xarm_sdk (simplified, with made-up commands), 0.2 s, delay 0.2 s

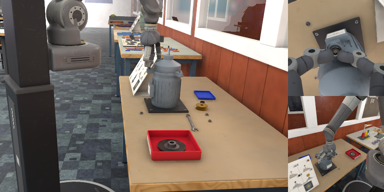R 483 49 211, 1 0 -100, 75 66 0, 6, tips 0 -17 158, 30 105 171, 0 12 161, -30 109 169. Base. Camera -317 -1035 488, 55 77 -31, 82 -57 4
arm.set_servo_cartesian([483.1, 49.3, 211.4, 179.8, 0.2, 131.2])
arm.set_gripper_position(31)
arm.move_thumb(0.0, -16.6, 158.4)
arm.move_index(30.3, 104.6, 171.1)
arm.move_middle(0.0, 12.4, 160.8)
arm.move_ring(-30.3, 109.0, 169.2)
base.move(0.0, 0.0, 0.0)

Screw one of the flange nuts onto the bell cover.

arm.set_servo_cartesian([481.8, 50.1, 211.0, 179.8, 0.2, 178.6])
arm.set_gripper_position(0)
arm.move_thumb(0.0, -14.0, 156.9)
arm.move_index(30.3, 119.2, 161.3)
arm.move_middle(0.0, 6.6, 157.8)
arm.move_ring(-30.3, 121.7, 160.1)
